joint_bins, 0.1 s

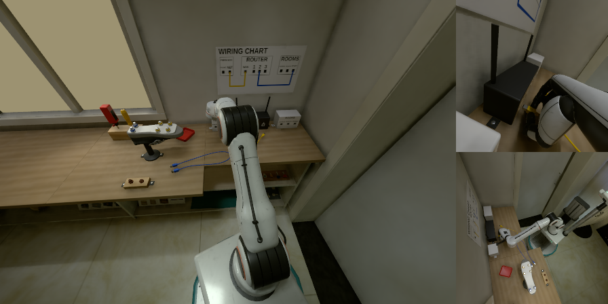R joints 11 41 78 -77 77 109, 722 -314 806, 22 -25 -94, -34 -93 17, 0, tips 26 52 153, 26 82 156, 9 63 89, -14 61 79, -31 59 72. Torso joints 355. Base. Camera 16 121 1424, 64 -30 -71, -42 -91 0

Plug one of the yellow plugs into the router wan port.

128 131 122 129 133 118 0 128 128 128 128 128 128 128 128 128 128 128 128 128 128 128 128 128 128 128
